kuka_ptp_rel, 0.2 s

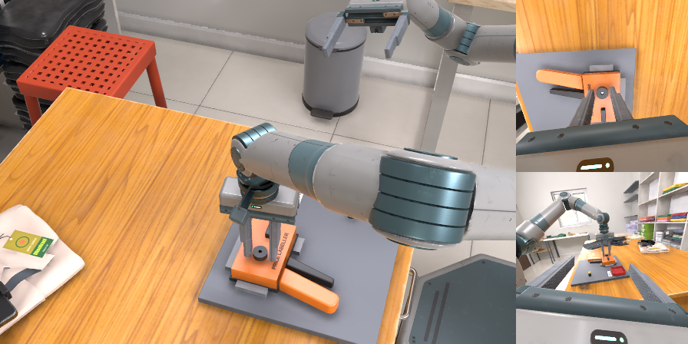R joints 40 40 -17 118 -62 63 -20, 520 -95 215, 2 100 -9, 96 -5 -26, 128. L joints -38 137 25 109 -60 60 135, 555 372 71, 0 0 -100, 99 16 0, 36. Torso joints 519. Camera 283 1009 1006, 27 -63 -72, -93 -38 -2

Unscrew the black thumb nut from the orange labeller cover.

L: PTP_REL {A1 -2.31, A2 -2.67, A3 4.72, A4 -0.30, A5 -2.57, A6 3.77, A7 -21.13}
